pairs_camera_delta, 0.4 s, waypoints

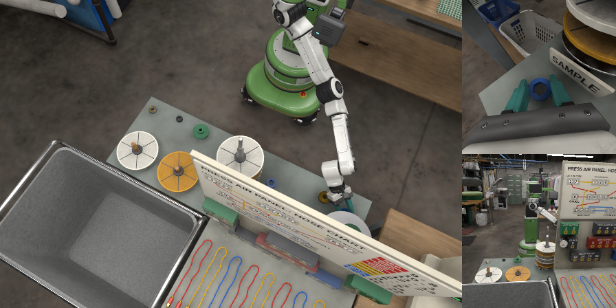R 511 262 1533, 38 87 31, -88 44 -16, 44. Base. Camera 1548, -1 -37 -93

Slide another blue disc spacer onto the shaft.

position x=-18 y=-23 z=-40 rotation rx=+0.0 ry=+1.1 rz=+2.6 grip=-10 | base forward=+0 left=+0 turn_left=+0.0
